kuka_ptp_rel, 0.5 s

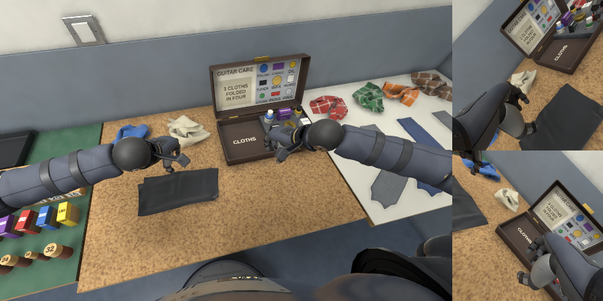R joints 41 64 -63 124 41 -56 42, 462 -214 128, 0 1 -100, 93 37 0, 25, tips 15 19 124, 15 75 126, 6 43 74, -10 40 66, -21 39 59. L joints 58 45 -82 122 31 -70 63, 473 105 129, 0 0 -100, -95 31 0, 26, tips 15 -19 124, 15 -75 126, 6 -44 74, -10 -40 66, -21 -39 59. Torso joints 785. Base. Head -8 55. Camera 122 -10 665, 57 -8 -82, -14 -99 0

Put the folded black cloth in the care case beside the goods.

R: PTP_REL {A1 -0.18, A2 -0.04, A3 0.02, A4 0.00, A5 -0.21, A6 0.05, A7 0.07}
R: GRIP(25.4)
L: PTP_REL {A1 -0.17, A2 0.01, A3 -0.13, A4 -0.03, A5 -0.29, A6 0.13, A7 0.12}
L: GRIP(25.6)
SET_torso({t1 -31.2})
